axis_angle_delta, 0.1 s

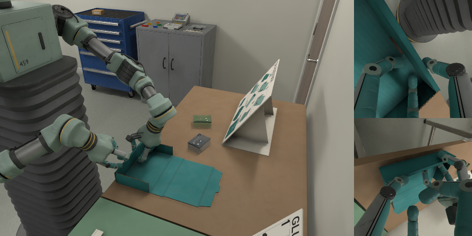R 479 -69 78, 30 54 -79, 39 69 62, 22, tips 0 -18 154, 17 9 108, -17 10 109. L 487 47 24, -43 0 -90, -90 1 43, 36, tips 0 27 147, 23 -13 147, -22 -13 147. Base. Camera 926 -646 688, -32 79 -53, 92 38 1

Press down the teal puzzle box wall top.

right position: -1.2 -2.1 2.8; rotation: -0.63 0.26 0.73 8.2; gripper: 3.2; thumb: 0.0 -1.5 0.2; index: 0.0 0.0 0.1; middle: 0.0 0.0 0.0
left position: 0.0 0.0 0.0; gripper: 5.3; thumb: 0.0 0.8 -0.1; index: 0.7 -0.3 0.0; middle: -0.8 -0.4 -0.1
base: 0.0 0.0 0.0
